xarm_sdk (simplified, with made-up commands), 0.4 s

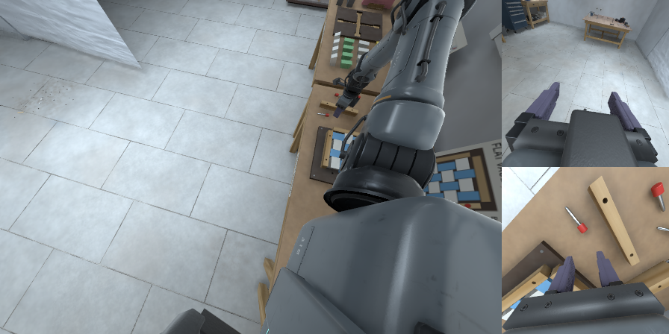R 53 -780 84, -8 -7 -99, -28 -96 8, 42. L 566 425 493, 88 31 -35, 32 -95 -2, 94. Base. Head -62 69. Camera 186 -49 790, 17 -32 -93, -88 -47 0
right.set_servo_cartesian([53.3, -780.3, 84.2, 175.1, 3.3, -16.3])
right.set_gripper_position(380)
left.set_servo_cartesian([566.2, 425.0, 493.5, -176.8, -69.5, 15.8])
left.set_gripper_position(850)
base.move(0.0, 0.0, 0.0)
head.move(-62.0, 68.8)

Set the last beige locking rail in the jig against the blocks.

right.set_servo_cartesian([58.9, -859.4, 77.9, 179.8, 0.1, 6.7])
left.set_servo_cartesian([566.1, 425.0, 493.4, -176.8, -69.5, 15.8])
base.move(0.2, 0.1, 0.0)
